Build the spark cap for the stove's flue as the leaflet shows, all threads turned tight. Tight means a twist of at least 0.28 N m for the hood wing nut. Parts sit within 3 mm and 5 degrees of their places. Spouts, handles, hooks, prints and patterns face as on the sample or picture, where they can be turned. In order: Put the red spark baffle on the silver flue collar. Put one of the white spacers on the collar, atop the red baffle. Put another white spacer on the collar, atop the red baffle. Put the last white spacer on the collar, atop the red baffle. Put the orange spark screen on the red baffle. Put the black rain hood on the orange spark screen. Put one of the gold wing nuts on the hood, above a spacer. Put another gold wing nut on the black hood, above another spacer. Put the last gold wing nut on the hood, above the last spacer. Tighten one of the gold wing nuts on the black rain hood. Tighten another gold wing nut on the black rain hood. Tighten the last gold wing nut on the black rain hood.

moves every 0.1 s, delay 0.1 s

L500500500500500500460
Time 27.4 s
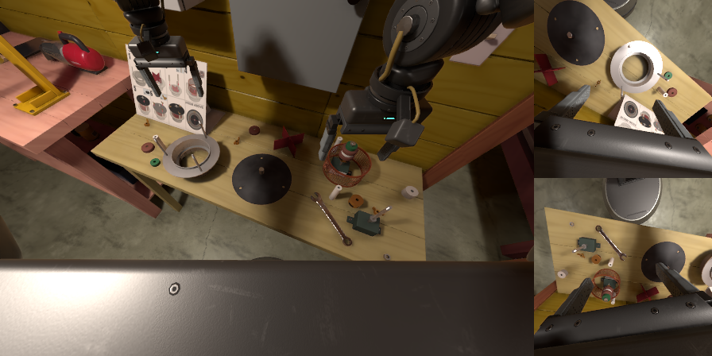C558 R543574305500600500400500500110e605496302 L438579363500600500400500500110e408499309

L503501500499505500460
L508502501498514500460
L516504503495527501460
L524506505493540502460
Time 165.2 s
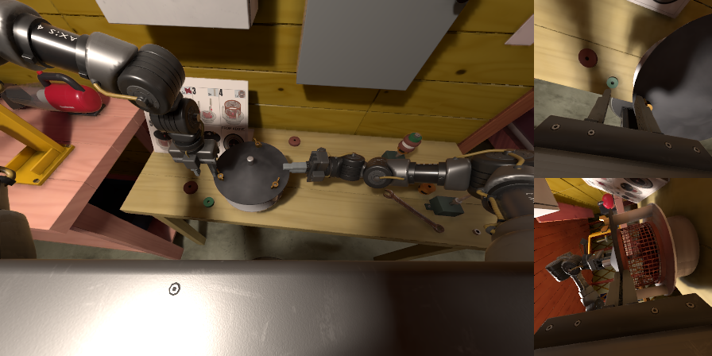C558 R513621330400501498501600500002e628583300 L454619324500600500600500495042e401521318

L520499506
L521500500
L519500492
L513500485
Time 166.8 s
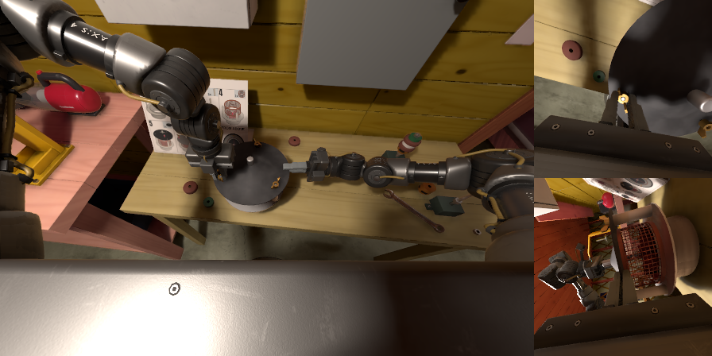C558 R513621330400501497501600500002e628583300 L465619319500600500600500496016e412519321

hold
L501500500500504500500
L501500500500521500500
L501500500500540500500
L501500500500551500500
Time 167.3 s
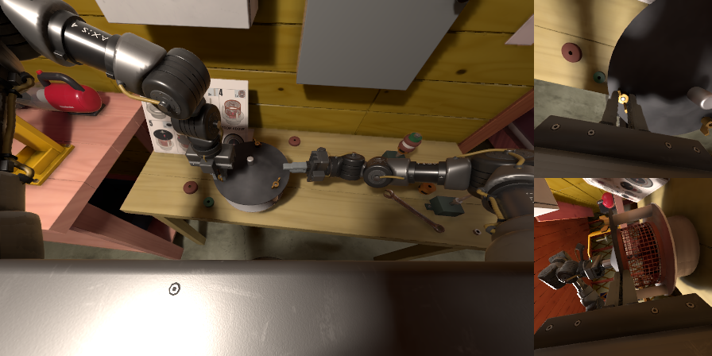C558 R513621330400501497501600500002e628583300 L465619319500600500598500479016e412519321

L501500500500555500500e501498500
L501500500500555500500
L501500500500556500500e502496499
L501500500500555500500
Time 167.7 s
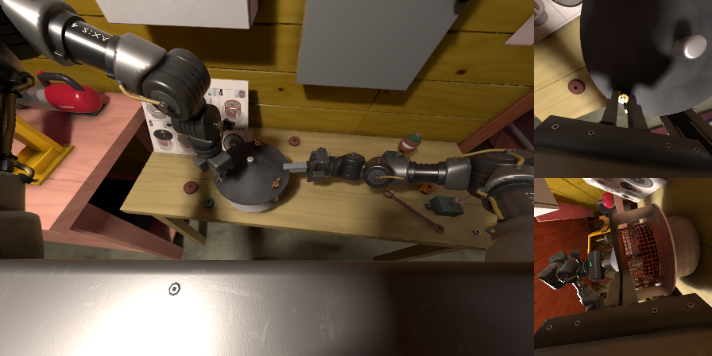C558 R513621330400501497501600500002e628583300 L465619319500600500559500419016e412519321

L501500500500555500500
L501500500500555500500e501497500
L501500499500555500500
L501500499499555500500
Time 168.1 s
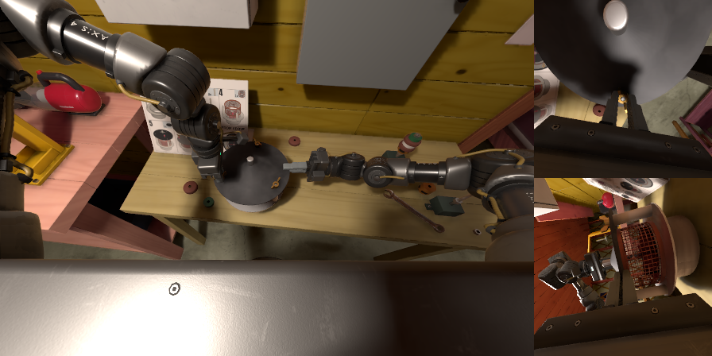C558 R513621330400501497501600500002e628583300 L465619320500600500489500401016e412518321

L501499499499556500500
L501499499499556500500e501497499
L501499499499554500500
L501499499500543500500
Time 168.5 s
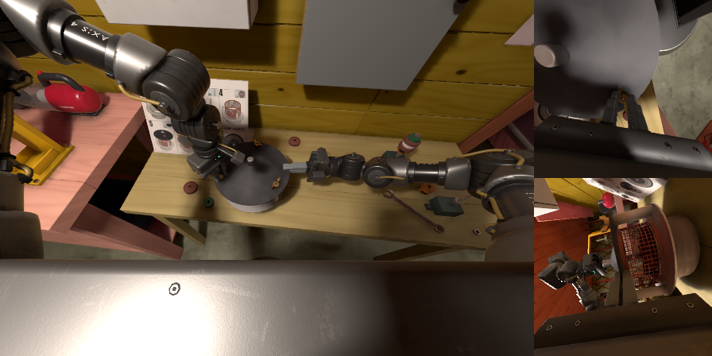C558 R513621330400501497501600500002e628583300 L465619319500600500426500433016e412518321

R500500500500500500500 L500500500500488500500
hold
L500500500
hold
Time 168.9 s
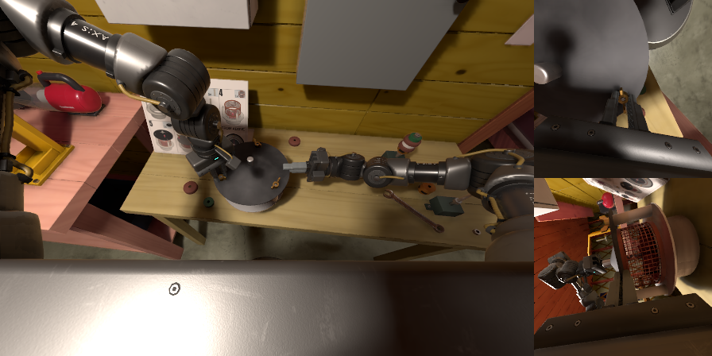C558 R513621330400501497501600500002e627583300 L465619319500600500426500433016e412518321

hold
L500500500500498500526
hold
hold
hold
